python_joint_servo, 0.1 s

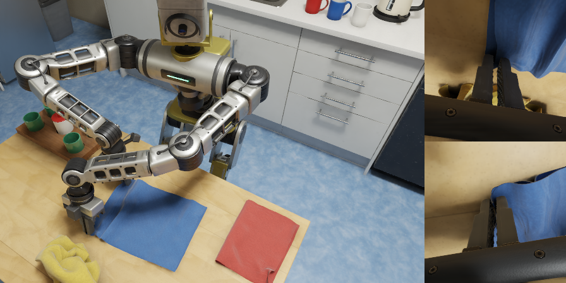R joints 99 34 -117 121 -95 63 -94, 345 -93 815, 1 8 -100, 1 100 8, 6. L joints 79 -13 -90 47 -113 81 58, 537 -94 817, 24 6 -97, 7 99 8, 7. Torso joints 349. Base. Camera 832 422 1691, -64 -27 -72, -40 92 1
right.servo_j([1.730, 0.594, -2.038, 2.109, -1.652, 1.095, -1.634])
right.gripper.move(0.006)
left.servo_j([1.383, -0.232, -1.572, 0.821, -1.978, 1.411, 1.007])
left.gripper.move(0.007)
torso.move(0.349)
base.move(0.000, 0.000, 0.000)

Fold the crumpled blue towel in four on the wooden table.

right.servo_j([1.723, 0.584, -2.039, 2.103, -1.649, 1.095, -1.634])
right.gripper.move(0.007)
left.servo_j([1.379, -0.226, -1.574, 0.823, -1.978, 1.409, 1.005])
left.gripper.move(0.008)
